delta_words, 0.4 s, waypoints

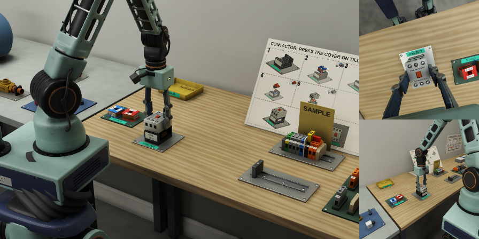R -84 860 1707, 0 100 0, -82 0 57, 55. Base. Camera 1713, -1 45 89, 100 2 0

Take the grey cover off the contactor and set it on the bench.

R right 1 up 47 near 1 tipaway 0 close 8 B500500500
